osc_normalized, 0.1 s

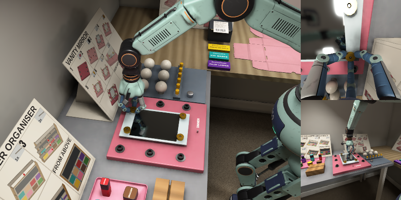R 601 53 55, 0 -1 -100, 86 -52 1, 23, tips 0 -21 146, 16 9 147, -16 9 147. Base. Camera 407 822 841, 12 -72 -68, -99 -17 1

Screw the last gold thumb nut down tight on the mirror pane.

[0.000, 0.000, 0.000, 0.000, -0.001, -0.097, 0.93, 0.000, 0.048, -0.021, -0.053, -0.033, -0.035, 0.058, -0.033, -0.035, 0.000, 0.000, 0.000]
